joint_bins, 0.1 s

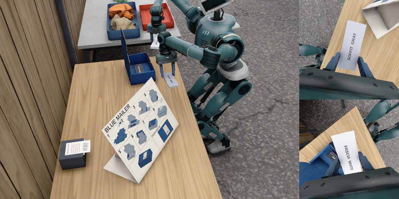R joints 139 38 -119 116 -54 79 4, 368 -142 183, 0 1 -100, -87 49 0, 54. L joints 117 44 -102 110 -76 104 -26, 410 220 163, 0 26 -97, 100 0 0, 54. Torso joints 254. Base. Camera 824 1550 1086, -17 -77 -62, -96 26 -5

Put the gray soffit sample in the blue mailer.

128 128 128 128 128 128 128 92 128 128 128 128 128 128 128 93 128 127 117 127
